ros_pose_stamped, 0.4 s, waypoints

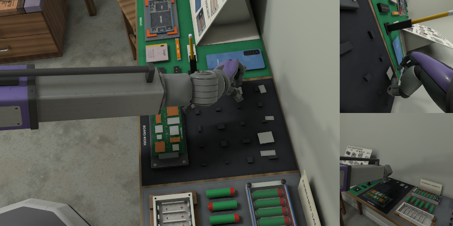R 863 48 22, 61 -9 -79, 21 98 4, 11, tips 18 27 104, 17 69 106, 6 36 86, -8 31 78, -18 32 70. Base. Camera 553 -608 908, 10 58 -81, 95 -30 -10
pose: {position: {x: 0.8633, y: 0.0477, z: 0.0217}, orientation: {x: 0.105, y: 0.939, z: -0.014, w: 0.326}}
gripper: {position: 0.0105}
thumb: {thumb_x: 0.0178, thumb_y: 0.0268, thumb_z: 0.1039}
index: {index_x: 0.0173, index_y: 0.0688, index_z: 0.1057}
middle: {middle_x: 0.0063, middle_y: 0.0360, middle_z: 0.0864}
ring: {ring_x: -0.0083, ring_y: 0.0310, ring_z: 0.0777}
little: {little_x: -0.0182, little_y: 0.0320, little_z: 0.0698}
base: {forward: 0.0000, left: 0.0000, turn_left: 0.000}

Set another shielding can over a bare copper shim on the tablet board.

pose: {position: {x: 0.8634, y: 0.0478, z: 0.0060}, orientation: {x: 0.105, y: 0.939, z: -0.014, w: 0.327}}
thumb: {thumb_x: 0.0178, thumb_y: 0.0269, thumb_z: 0.1039}
index: {index_x: 0.0173, index_y: 0.0684, index_z: 0.1055}
middle: {middle_x: 0.0063, middle_y: 0.0360, middle_z: 0.0865}
ring: {ring_x: -0.0083, ring_y: 0.0309, ring_z: 0.0773}
little: {little_x: -0.0180, little_y: 0.0321, little_z: 0.0700}
